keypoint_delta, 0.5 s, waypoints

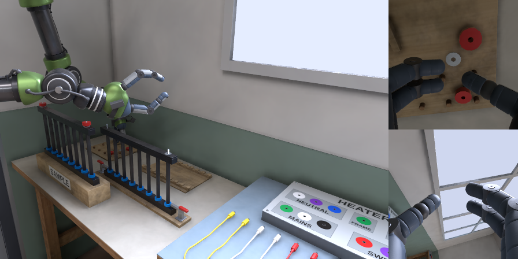R -85 146 727, 91 -25 33, -24 -97 -9, 30, tips 0 -24 146, 12 23 147, -12 23 147. L -361 571 1350, -1 100 0, 56 0 -83, 18, tips 0 18 129, 12 -17 131, -12 -17 131. Base. Camera 619, 1 34 94, 100 -3 0

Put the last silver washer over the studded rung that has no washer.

R500500500t500500500i500500500m500500500 L498540497499500505504500498t500500500i500500500m500501499 B500500500
